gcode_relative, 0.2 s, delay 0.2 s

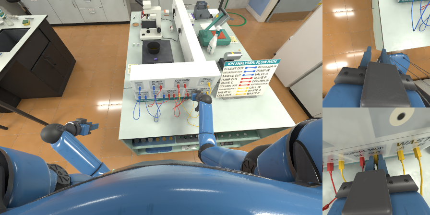R 644 -305 897, 72 0 -69, 0 -100 0, 14. L 382 360 1026, 48 -15 -87, -30 -95 0, 30. Base. Camera 98 -5 1669, 50 -4 -87, -8 -100 0

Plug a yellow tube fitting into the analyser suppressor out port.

T1 G91 G1 X0.0 Y0.0 Z0.0 A0.0 B0.0 C0.0 S25.5
M100 (base) -0.3 0.0 -0.1
